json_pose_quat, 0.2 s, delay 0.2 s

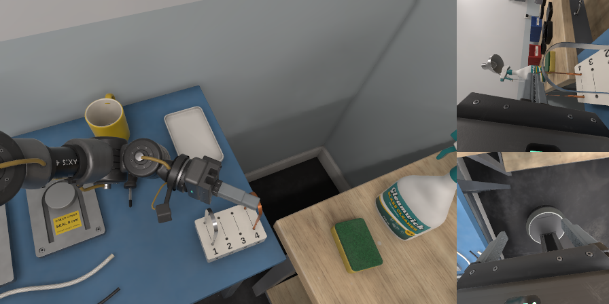R 450 84 156, 0 0 -100, 0 -100 0, 110. L 599 416 133, 61 -79 -2, 10 10 -99, 1. Camera 421 277 674, 31 40 -86, 86 -50 8
{"right": {"position": [0.450, 0.084, 0.156], "rotation": [0.001, 1.000, 0.000, 0.000], "gripper": 0.110}, "left": {"position": [0.599, 0.416, 0.133], "rotation": [0.273, -0.184, 0.689, -0.645], "gripper": 0.001}}

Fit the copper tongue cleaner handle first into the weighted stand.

{"right": {"position": [0.449, 0.084, 0.156]}, "left": {"position": [0.599, 0.415, 0.127], "gripper": 0.014}}
